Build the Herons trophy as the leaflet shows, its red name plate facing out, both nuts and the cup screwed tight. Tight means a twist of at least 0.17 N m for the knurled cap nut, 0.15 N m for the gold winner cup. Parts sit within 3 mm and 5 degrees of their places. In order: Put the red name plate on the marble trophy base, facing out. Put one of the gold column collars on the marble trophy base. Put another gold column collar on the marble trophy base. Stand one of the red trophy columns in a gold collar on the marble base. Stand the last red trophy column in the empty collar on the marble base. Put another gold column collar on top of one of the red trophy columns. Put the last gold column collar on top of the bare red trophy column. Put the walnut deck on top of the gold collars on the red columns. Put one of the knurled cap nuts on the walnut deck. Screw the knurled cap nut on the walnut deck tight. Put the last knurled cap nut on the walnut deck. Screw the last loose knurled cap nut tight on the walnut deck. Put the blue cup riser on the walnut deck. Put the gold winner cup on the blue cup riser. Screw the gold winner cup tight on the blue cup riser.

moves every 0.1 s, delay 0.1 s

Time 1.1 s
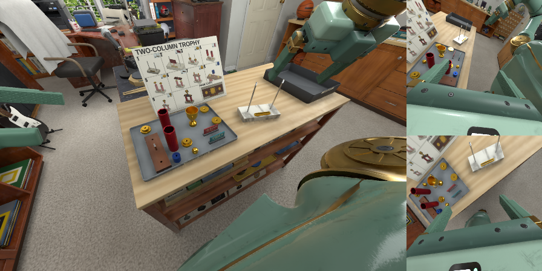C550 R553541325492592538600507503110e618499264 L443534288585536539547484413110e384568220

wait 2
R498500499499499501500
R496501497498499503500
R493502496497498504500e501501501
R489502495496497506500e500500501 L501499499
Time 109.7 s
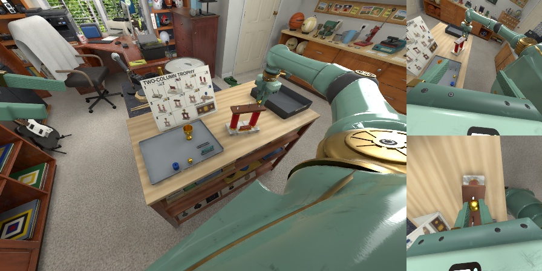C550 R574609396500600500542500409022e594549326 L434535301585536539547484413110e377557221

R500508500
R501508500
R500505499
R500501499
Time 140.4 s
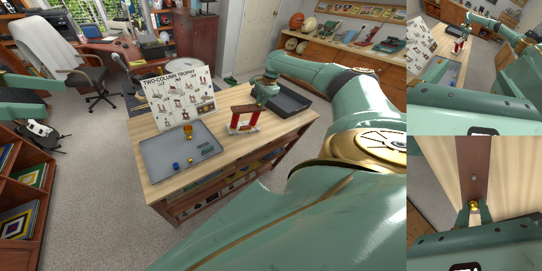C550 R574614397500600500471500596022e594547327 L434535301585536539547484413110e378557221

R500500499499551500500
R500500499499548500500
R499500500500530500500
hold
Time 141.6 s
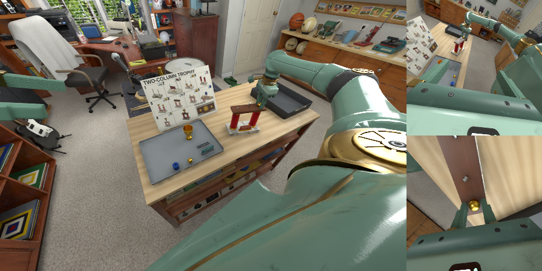C550 R574614397500600500476500597032e594547327 L434535301585536539547484413110e378556221

R500499500501456500500e501498499
R500499499501459500500
R500499499500474500500
R500499499
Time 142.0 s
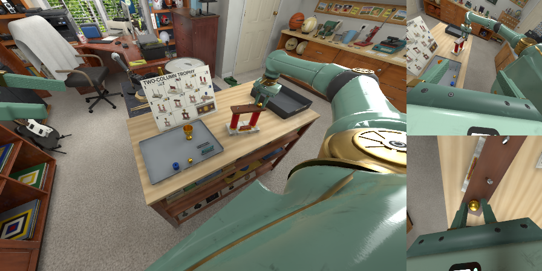C550 R574614396499600500424499565032e594547327 L434535301585536539547484413110e378556221

R500499500
hold
hold
R500499499500500500493
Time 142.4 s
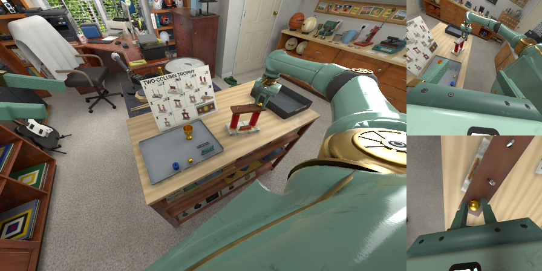C550 R574613397499600500422500563032e593547327 L434535301585536539547484413110e378556221

hold
R500500500500500500493
hold
R500500500500503500500
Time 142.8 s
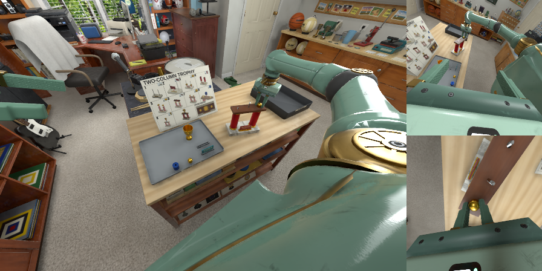C550 R574613397499600500422500563023e593547327 L434535301585536539547484413110e378556221

R500500500500519500500
R500500500500535500493
R500500499500543500504
R500500499500541500500
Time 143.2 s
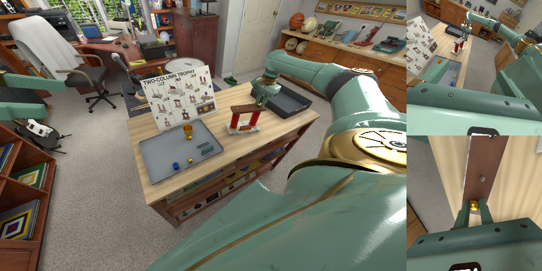C550 R574613396500600500449500586023e593547327 L434535301585536539547484413110e378557221

R501500500500525500500
hold
hold
hold
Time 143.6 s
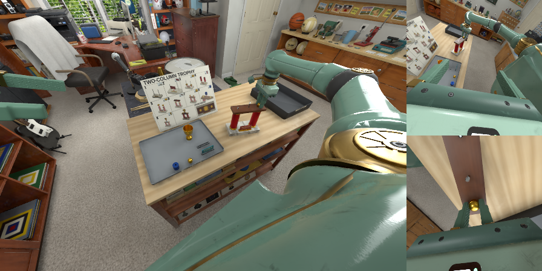C550 R574613397500600500477500597023e594547327 L434535301585536539547484413110e378557221

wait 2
R501500500500522500500
R501500500500540501500
R500499499500529501500
R499499499500510500500
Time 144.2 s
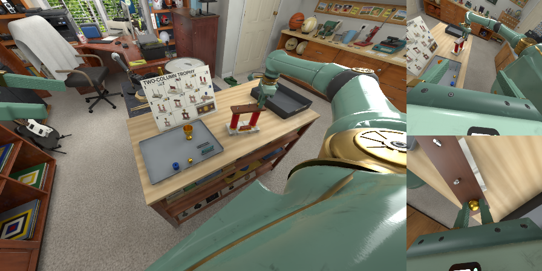C550 R575613397500600500512500599023e594547327 L434535301585536539547484413110e378556221

hold
hold
R500499500500516500500
R500499500500530501504
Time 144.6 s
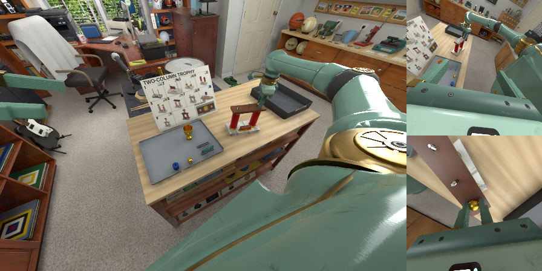C550 R574613396500600500520500598023e594547327 L434535301585536539547484413110e378556221

R500499500500522501500
hold
hold
hold
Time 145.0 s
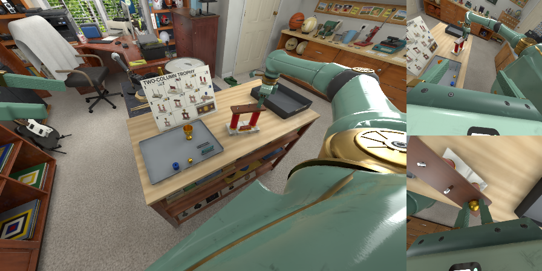C550 R574613397499600500544500590023e594547327 L434535301585536539547484413110e378556221

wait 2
R500499499500478499514
R500499499501455499510
R500500500501448500500e500498501
R500500500500448500500
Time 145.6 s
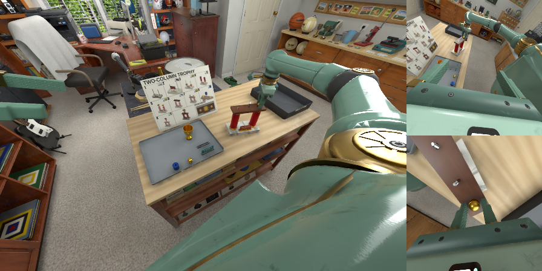C550 R574613396500600500501500600033e594547327 L434535301585536539547484413110e378556221

R500499500500448500500
R501500499501447500500
R500499499501447500500
R500499499501447499500
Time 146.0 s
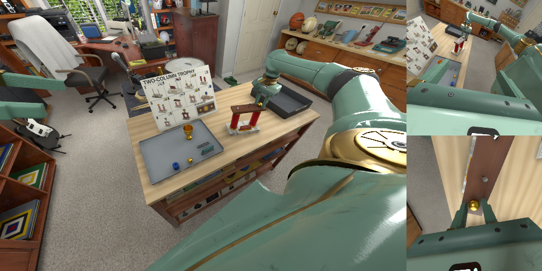C550 R575613396499600500429499570033e594547327 L434535301585536539547484413110e378556221

R500500500501447499500
R500500500500448500500
R500499500500448500500
R501500499501451499500
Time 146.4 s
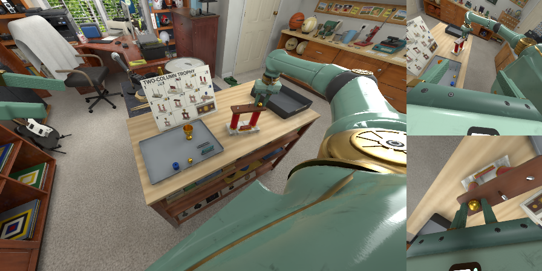C550 R574613396499600500400499497033e594548327 L434535301585536539547484413110e378556221

R500500499501470500500
R500499499500491500500
hold
R500500500500500500500
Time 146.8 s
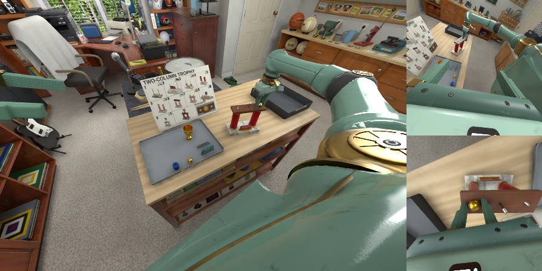C550 R574613396500600500408500461033e594548327 L434535301585536539547484413110e378556221

hold
hold
R500499499500500500493
hold
R501499500500500500493
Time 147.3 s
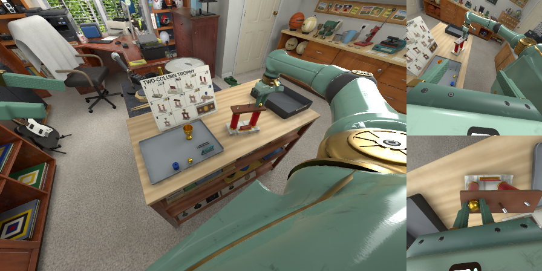C550 R574613396499600500408499461026e594548327 L434535301585536539547484413110e378556221

hold
R500499500500503500493
R500499500500520500500
R500500500500537500500
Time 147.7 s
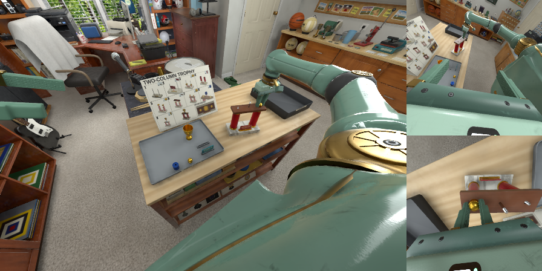C550 R574613396500600500406500466023e594549327 L434535301585536539547484413110e378556221

R500500499500544500504
R500500499500546501500e501496500
R500499500499547501504
R500499500499546501500
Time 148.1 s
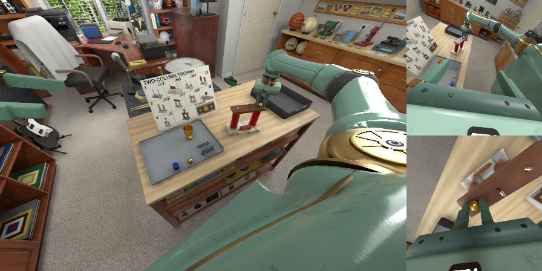C550 R574614396500600500405500531024e594548327 L434535301585536539547484413110e378557221

R500500500500546500500
R500500500500546500500
R500499499500545501500
R500499499500542501500
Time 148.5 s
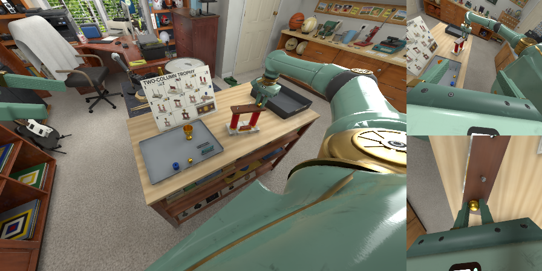C550 R574614397500600500448500585024e593548327 L434535301585536539547484413110e378557221

R500500500500527501500
hold
R500500500500501500500
R500500500500500500504
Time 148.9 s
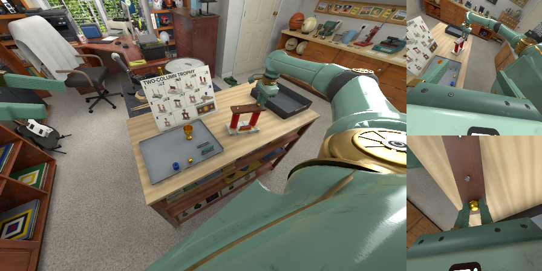C550 R574614397499600500478500597023e594547327 L434535301585536539547484413110e378557221

R500500500500503500500
R500500499500521500500
R500500499499537500500
R501499500500528500500
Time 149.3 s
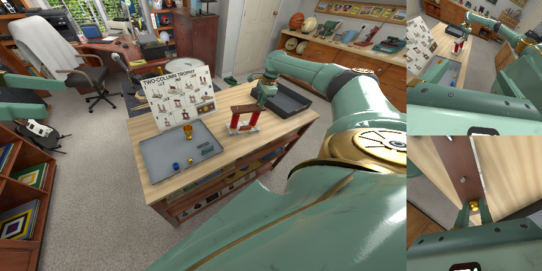C550 R574614396500600500498500600023e594547327 L434535301585536539547484413110e378557221

R501499500500511500504
hold
hold
hold
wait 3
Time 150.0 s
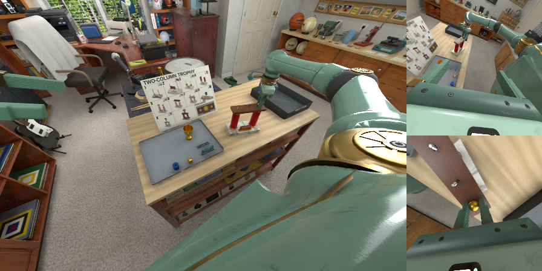C550 R574614396500600500515500599023e593547327 L434535301585536539547484413110e378557221

R500499500500500500515
R500499499500500500511
R500500499
hold
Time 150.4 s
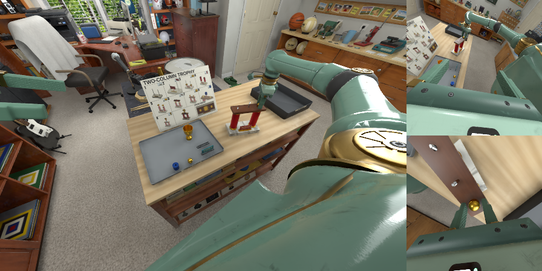C550 R574613396500600500515500599034e593547327 L434535301585536539547484413110e378557221

hold
hold
R500488499
R500477499
R500476499
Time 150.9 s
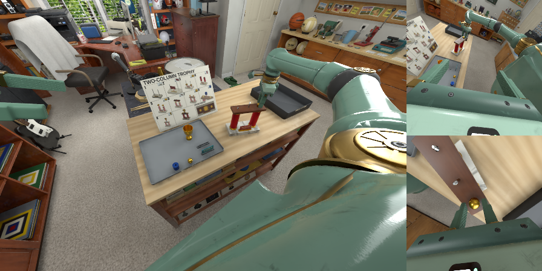C550 R574610396500600500515500599034e594547327 L434535301585536539547484413110e378557220

R499481500500497500500
R500489500500479500500
R500497500500459500500e500498499
R500500500501451500500
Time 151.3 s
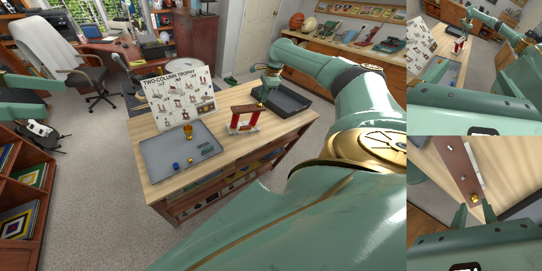C550 R574604396500600500493500600034e595545326 L434535301585536539547484413110e378557221

R500499500501450500500
R501499499501449499500
R501500499501449499500
R500500499500449500500
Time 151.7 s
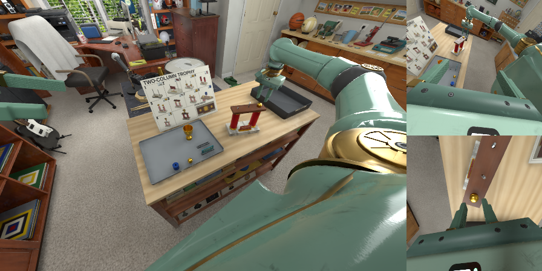C550 R574603397500600501425499566034e595545326 L434535301585536539547484413110e378557221

R500499500500450500500
R500499500501450499500
R500500499501450499500
R500500499501450500500
